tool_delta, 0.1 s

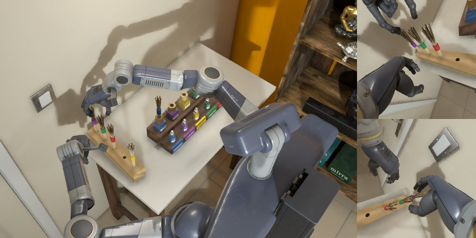R -285 1138 876, 1 100 0, -100 1 1, 48, tips 15 16 124, 24 78 125, 6 78 125, -10 40 66, -22 39 60. L -333 1238 749, 0 100 0, 16 0 -99, 40, tips 15 -19 124, 24 -74 125, 6 -75 125, -10 -40 66, -22 -39 59. Base. Camera 1382, 1 80 60, 100 -1 0

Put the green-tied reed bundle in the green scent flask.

R498498512499500499482t500512500i500488500m500488500r500500499l500500500 L500500500500500500501t500499500i500501500r500500500l500500500 B500500500
